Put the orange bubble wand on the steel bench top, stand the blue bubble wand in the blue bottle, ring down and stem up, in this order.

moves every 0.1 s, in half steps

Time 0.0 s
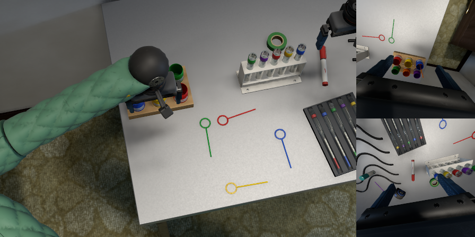C569 R607801416500600500402500480110e709761342 L483801372500600500402500480110e376773310

R498496498 L498498498500500500479
L494498499504500501500
L489502504508498499460
L478508513517496497474
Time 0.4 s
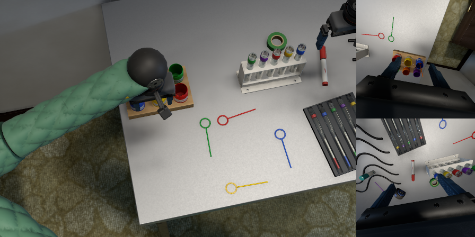C569 R607801416500600500402500480110e708761342 L481802373500600504402501479067e375773309

L467514519523494496474
L458522524531492497500
L458528524533492497493
L460532524535492497500
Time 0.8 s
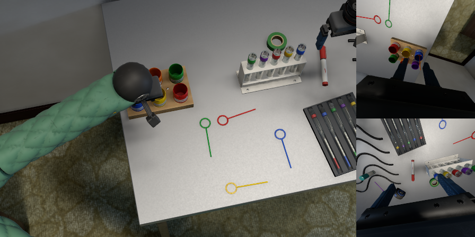C569 R607800416500600500402500480110e708761342 L473807378502597524403508475040e369777299

L462536522535494497500
L462538524536494500500
L464538523536494500500
L466538525536496502500
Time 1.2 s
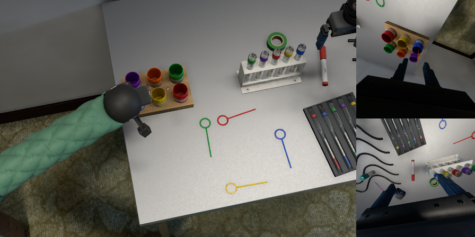C569 R607800416500600500402500480110e709761342 L466815384500588548405515474040e364783288

L469540528538496502500
L473538528534496501500
L481538527530498503500
L486530524522498503500
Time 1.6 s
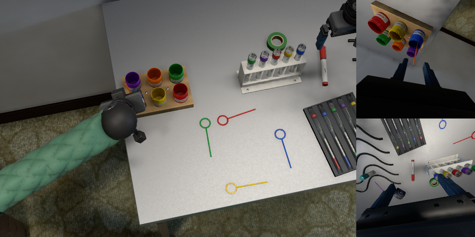C569 R606800416500600500402500480110e708761343 L462823389498576565405518476040e361789280

L491520517514498502500
L496510510508500499500
hold
hold
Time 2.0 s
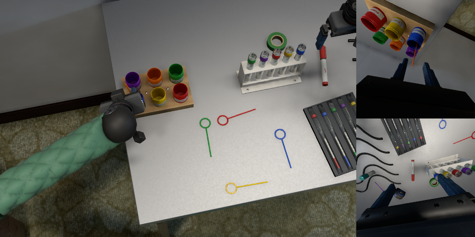C569 R606800416500600500402500480110e708761343 L460826392497572569405519476040e361792278

hold
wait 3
L498494498
hold
hold
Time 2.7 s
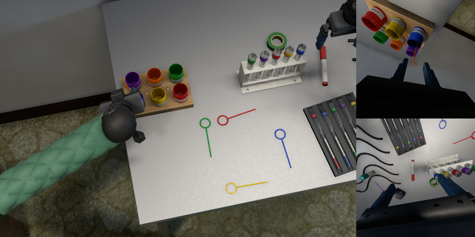C569 R606800416500600500402500480110e708761343 L460826392497572569405519477040e361792278

hold
L503506507502498502500
L504514515503498505490
L504522525505500505500e512512526
L502524529506500503500
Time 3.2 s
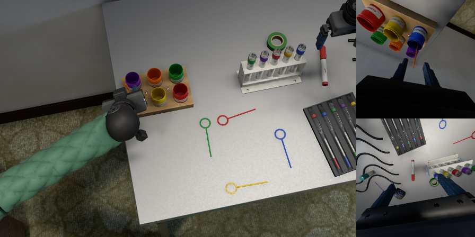C569 R607800416500600500402500480110e708761343 L461829395495570571404517476035e362793281

L500520524
L500516514
L499506508
hold
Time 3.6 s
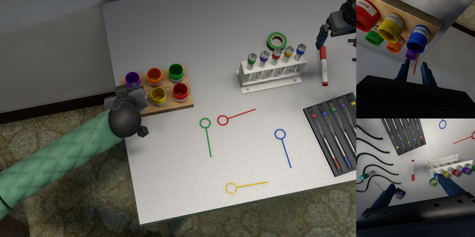C569 R606800416500600500402500480110e708761343 L461832399495570572404517476030e363795283

hold
L498498498500500500470
hold
hold
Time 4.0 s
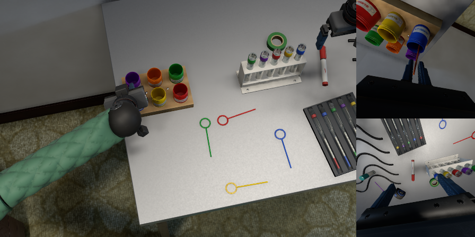C569 R607800416500600500402500480110e708761343 L461832399495570572404517476003e363795283

hold
hold
hold
L501488496
L501478494
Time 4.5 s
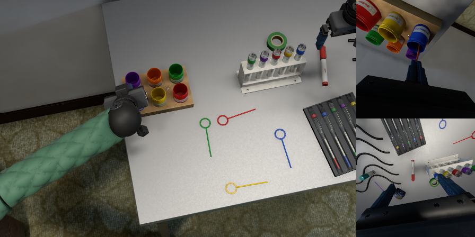C569 R607800416500600500402500480110e708761343 L461832399495570572404517476003e363795283

L503464492
L504454490
L503446492
L501442496
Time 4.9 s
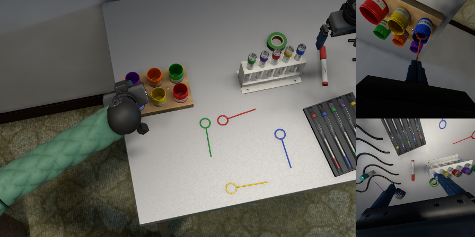C569 R607800416500600500402500480110e708761343 L462824398495569572404517476003e363792284

L500438498
L500440498
L500448498
L498462498
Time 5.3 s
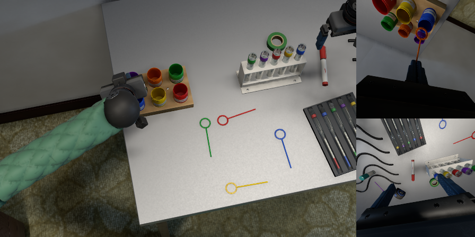C569 R607800416500600500402500480110e708761343 L462811398495570572404517476003e363787285

L498478498
hold
hold
hold
L506500489496498499500
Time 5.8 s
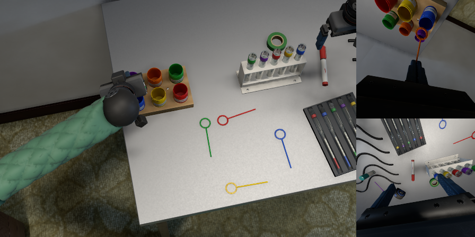C569 R607800416500600500402500480110e708761343 L462810398495570572404517476003e363786285

L516502478488498498500
L528506464479498495500
L538512453471498491500
L543518444465498490500e518494537
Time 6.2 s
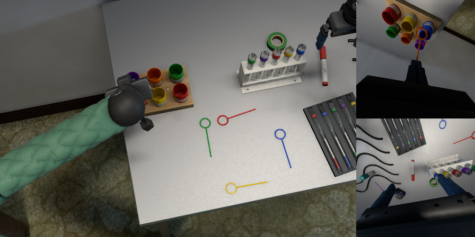C569 R607800416500600500402500480110e708761343 L466811393496577564405517473003e365785289

L544524440463498492500e520494540
L544528440461498492500
L542534440461498492500
L542538442461498492500
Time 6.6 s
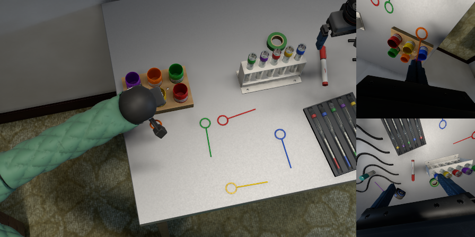C569 R607800416500600500402500480110e708761343 L476818380501592539407515467003e368785296

L539542444461498492500
L536542449461500492500
L536546449461500492500
L534548451461500492500
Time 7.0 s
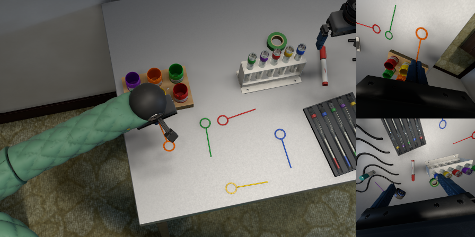C569 R607800416500600500402500480110e708761343 L484827369506599513408510463003e372789302

L532552452461502492500
L527554456461502492500
L525558459461502492500
L519558467463502492500
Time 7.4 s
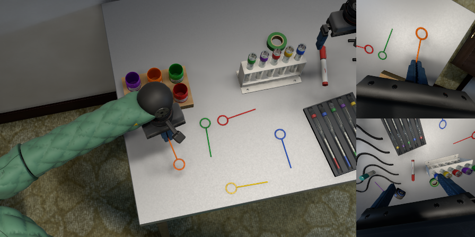C569 R607800416500600500402500480110e708761343 L490837361511599488408506462003e376797306

L517560470463504492500e523540518
L512558476469504493500
L509554481474502496500
L504542488484500497500
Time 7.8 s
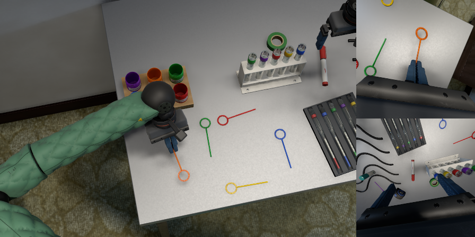C569 R607801416500600500402500480110e708761343 L494850356515592463407501463003e379804308

L501528492492500499500
L499510496
hold
hold
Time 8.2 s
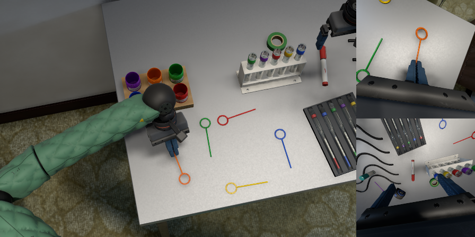C569 R607800416500600500402500480110e709761342 L494854355516590460407500463003e380806308

hold
L498500500
L498504500
L500506498
L500508498
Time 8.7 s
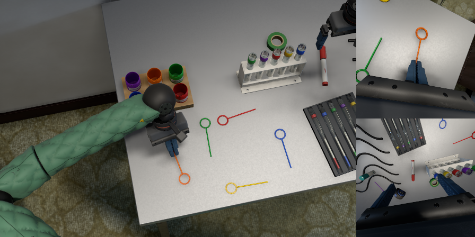C569 R607800416500600500402500480110e708761342 L494855355516590460407500463003e380807308

L498510498
L498510498
L498498498
L498498498500500500500
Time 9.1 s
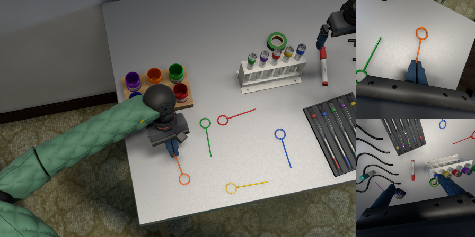C569 R607800416500600500402500480110e708761343 L494857355516590460407500463003e380808308

hold
hold
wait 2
L498498498500500500527
hold
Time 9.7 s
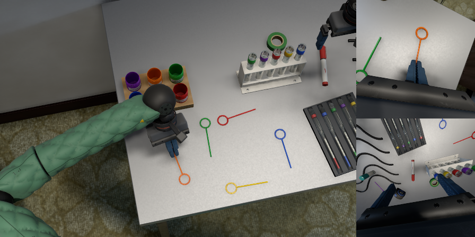C569 R607800416500600500402500480110e708761343 L494857355516590459407500463003e380808308

hold
hold
hold
L500498498
